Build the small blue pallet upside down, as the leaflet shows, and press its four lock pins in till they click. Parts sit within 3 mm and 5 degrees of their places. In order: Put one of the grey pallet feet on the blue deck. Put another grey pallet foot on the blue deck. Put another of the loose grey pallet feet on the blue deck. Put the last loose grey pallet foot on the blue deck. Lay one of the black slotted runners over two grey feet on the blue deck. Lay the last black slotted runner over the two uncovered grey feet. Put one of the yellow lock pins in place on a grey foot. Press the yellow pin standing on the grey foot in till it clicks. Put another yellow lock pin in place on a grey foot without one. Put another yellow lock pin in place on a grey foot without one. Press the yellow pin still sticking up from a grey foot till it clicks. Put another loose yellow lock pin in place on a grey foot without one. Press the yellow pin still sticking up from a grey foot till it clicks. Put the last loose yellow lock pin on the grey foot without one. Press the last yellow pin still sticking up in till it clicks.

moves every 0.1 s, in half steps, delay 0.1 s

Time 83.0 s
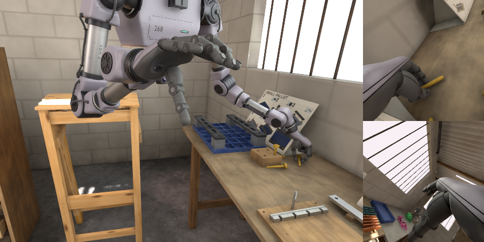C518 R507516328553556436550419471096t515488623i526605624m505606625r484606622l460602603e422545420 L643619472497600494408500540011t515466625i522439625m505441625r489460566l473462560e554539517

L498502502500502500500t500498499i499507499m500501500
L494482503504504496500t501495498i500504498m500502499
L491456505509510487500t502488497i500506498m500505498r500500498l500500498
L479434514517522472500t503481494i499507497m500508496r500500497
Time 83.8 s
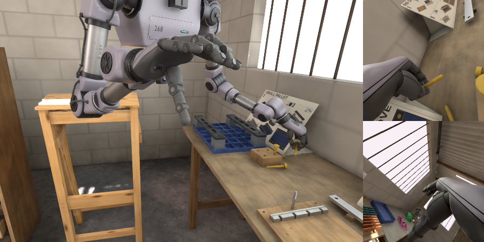C518 R507516328553556436550419471096t515488623i526605624m505606625r484606622l460602603e422545420 L637603478525597509421515560004t515462624i521442626m505444625r489460563l473462557e543537533

L452456540526532459500r500500497l500500498
L454464539524530461500
L454470537522530463500r500499497l500499498
L454476539522530465500
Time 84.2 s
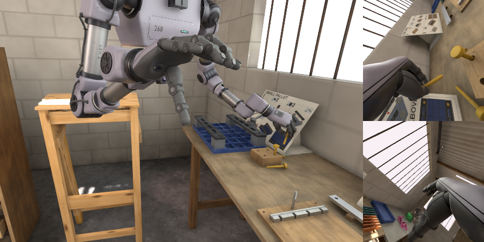C518 R507516328553556436550419471096t515488623i526605624m505606625r484606622l460602603e422545420 L628592486556581518443522579004t515462624i521443625m505444625r489460559l473462555e535528550

L451478544522530465500
L443478551526534459500i499509497r500499498l500499498
L434480560531540452500
L429486568532542448500
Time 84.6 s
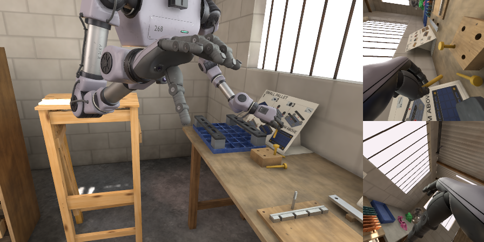C518 R507516328553556436550419471096t515488623i526605624m505606625r484606622l460602603e422545420 L619586495579560516467519592004t515462624i521443625m505444625r488458557l473461553e537513564

L435494566529538452500
L448502552524532461500
L464508536517522474500
L480508520510512485500
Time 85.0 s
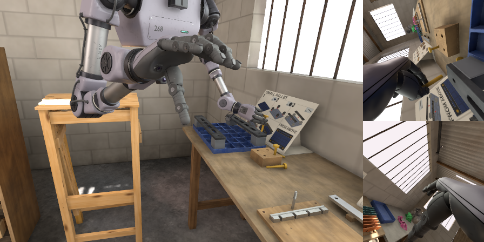C518 R507516328553556436550419471096t515488623i526605624m505606625r484606622l460602603e422545420 L606583507596529502497505600004t515462624i521443626m505444625r488458556l472461552e536503571

L491504511505506493500
hold
L500500500
hold
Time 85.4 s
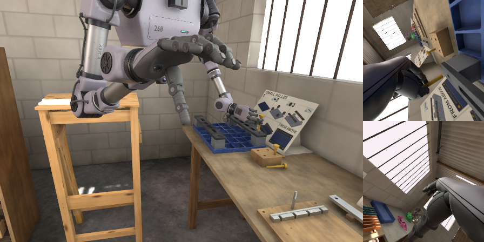C518 R507516328553556436550419471096t515488623i526605624m505606625r484606622l460602603e422545420 L604584510598522497503500600004t515462624i521443626m505444625r488458556l472461552e536503571

hold
L504506502507500491500
L506512501512500483500
L504516502
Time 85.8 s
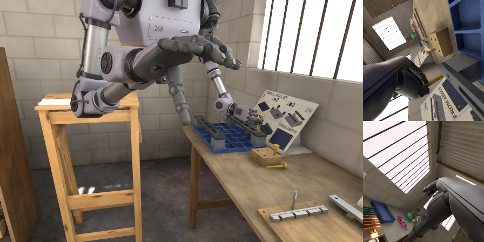C518 R507516328553556436550419471096t515488623i526605624m505606625r484606622l460602603e422545420 L604584510598520497503499600004t515462624i521443626m505444625r488458556l472461552e535504571

L500514500
L500516502
L500520500
L500528500
